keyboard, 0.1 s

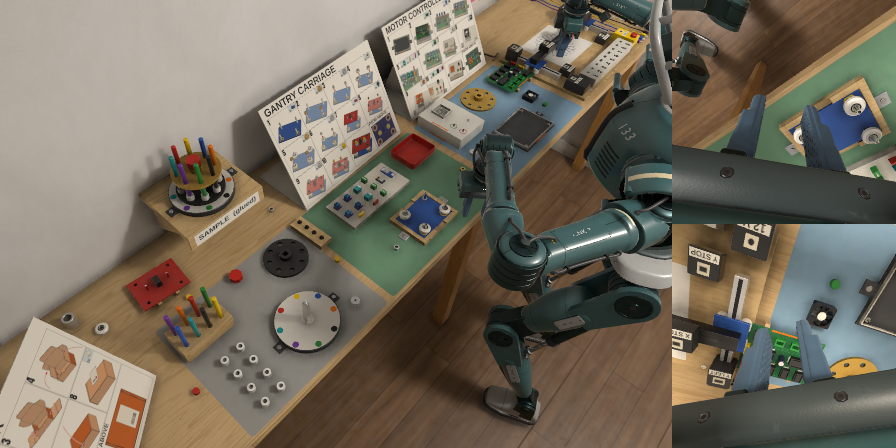R 700 942 1444, 0 100 -1, -20 -1 -98, 25. L 336 980 816, -2 100 0, -100 -2 4, 35. Base. Camera 1946, 0 78 62, 100 0 0

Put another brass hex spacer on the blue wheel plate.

B -4 -17 1.9
